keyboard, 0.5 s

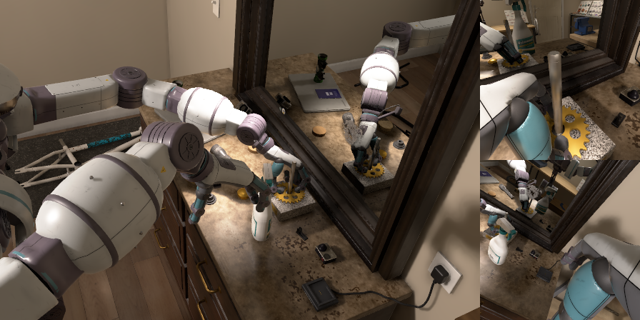R 10 728 673, 0 100 0, 93 0 38, 119, tips 21 -14 152, 30 130 154, 6 130 155. L 225 1103 1101, 9 87 -48, -99 2 -16, 20, tips 25 -30 133, 26 -85 136, 9 -56 79. Base. Camera 2052, 4 66 75, 100 -5 0

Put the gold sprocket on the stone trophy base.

L> d5 f1 s1 x15
